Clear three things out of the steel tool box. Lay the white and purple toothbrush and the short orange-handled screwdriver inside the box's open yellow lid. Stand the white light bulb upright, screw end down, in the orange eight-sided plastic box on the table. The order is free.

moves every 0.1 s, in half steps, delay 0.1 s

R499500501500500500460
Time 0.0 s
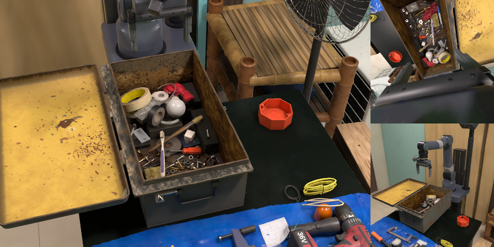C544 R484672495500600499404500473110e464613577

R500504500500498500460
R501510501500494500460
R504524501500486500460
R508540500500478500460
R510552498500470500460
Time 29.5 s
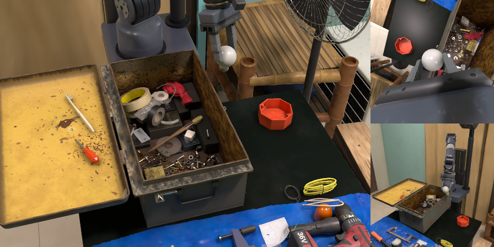C544 R526698520518593468438485423053e460611594

R599498530486506500500
R598504529484506499500
R594518527483506500500
R587536526480508500500
R569558518477508500500
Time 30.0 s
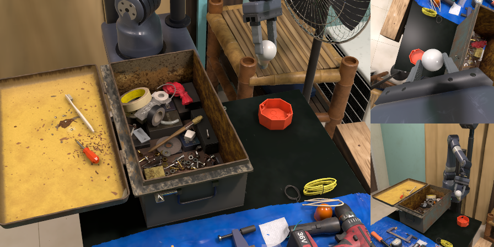C544 R553700528514587453434473430053e473612588

R550576512477508500500
R530592507479508502500
R514598503480508500500
R504592499483506500504
R500580500486506500500
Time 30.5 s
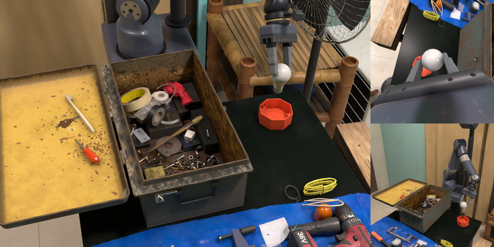C544 R563723530509576436429460442053e496619584

R499558499489504500500
R499536499
R497516500497500500500
hold
hold
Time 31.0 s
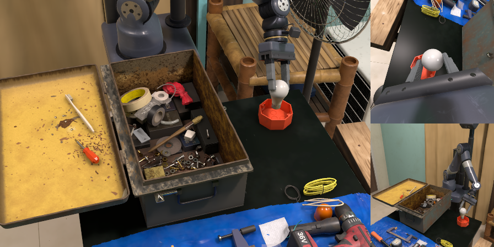C544 R564734530507571430428455447053e509626583

hold
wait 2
R500508503
R503520506
R504536507
R504548507
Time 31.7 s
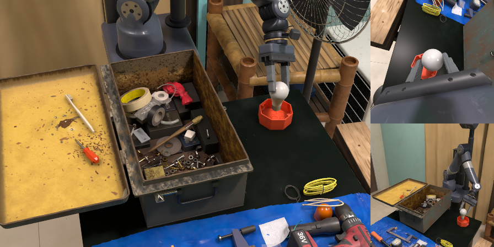C544 R564737531507571430428455447053e510627583

R503542506
R500528503
R499512501
hold
hold
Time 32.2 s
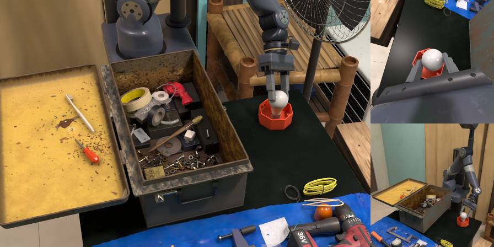C544 R565746532507571430428455447053e517632582

hold
R497502500
R497506500
R497506500
R500504500
R500506500
R497498500
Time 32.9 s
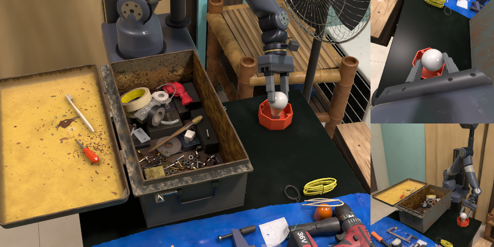C544 R565747532507571430428455447053e518633582

hold
hold
hold
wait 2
R500498500500500500517
hold
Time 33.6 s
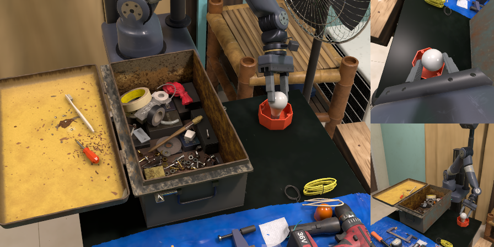C544 R565747532507571430428455447053e518633582

hold
hold
hold
hold
R497498503
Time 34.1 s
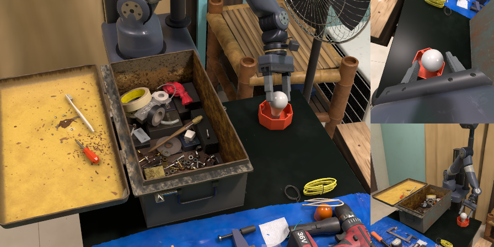C544 R565747532507571430428455447070e518633582

R497490509
R497480517
R495468528
R493454535
R496436535
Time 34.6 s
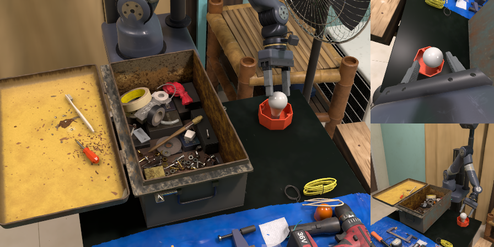C544 R564743535507571430428455447070e515630585

R496426533
R496426530
R497438523
R497458514
R497476506500502500500
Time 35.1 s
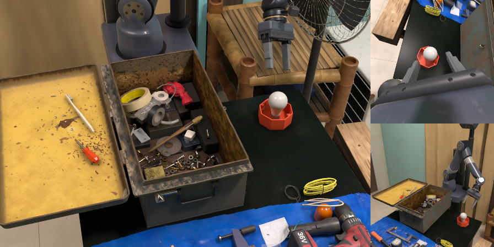C544 R564724544507571430428455447070e501621591

R499490501
hold
hold
R497500500
hold
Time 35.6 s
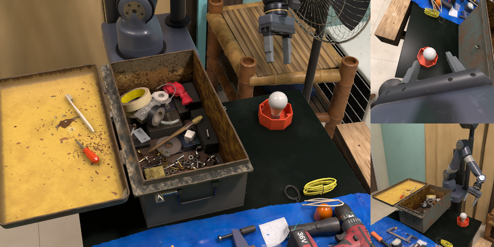C544 R564722545507571430428455447070e500621591

hold
hold
hold
hold
hold
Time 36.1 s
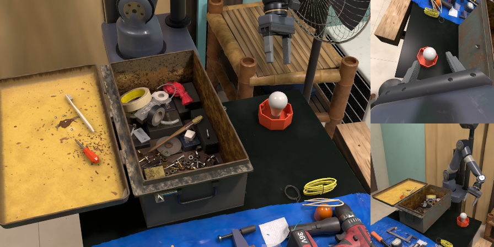C544 R563722545507571430428455447070e500621591

done
